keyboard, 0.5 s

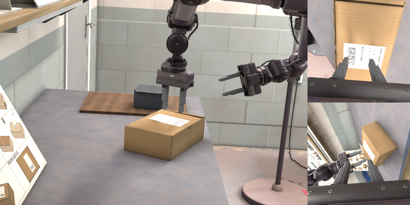R 263 378 1663, -92 24 -31, 30 94 -17, 40. L 85 427 1538, 0 100 0, -88 0 48, 47. Base. Camera 1412, 1 26 97, 100 -5 0

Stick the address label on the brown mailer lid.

R> s1 L> a45 r48 s80 z14
